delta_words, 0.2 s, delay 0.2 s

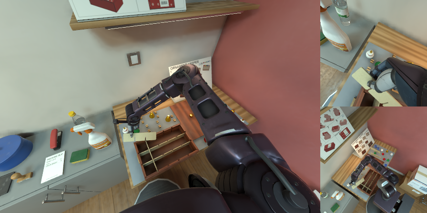R -163 572 267, -5 84 -53, -25 51 82, 0, tips 13 32 104, 20 44 105, 6 43 105, -9 35 47, -18 35 42. Base. Head -20 50. Camera 701, 0 77 64, 100 0 0

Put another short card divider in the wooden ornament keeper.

R right 8 up 15 away 4 tipaway 24 ccw 16 tipleft 4t501508497i499497499m499497498r500500500l500500500 B500500500
